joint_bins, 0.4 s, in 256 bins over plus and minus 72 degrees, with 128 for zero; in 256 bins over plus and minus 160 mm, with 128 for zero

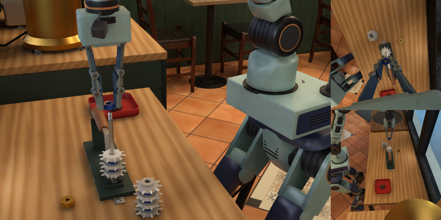R joints 0 22 9 89 -4 69 -68, 533 55 225, 0 0 -100, 98 -22 0, 23. Torso joints 328. Base. Camera 861 851 592, -46 -78 -42, -86 51 0

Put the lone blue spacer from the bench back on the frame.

128 129 128 128 128 127 128 21 128 128 128 128
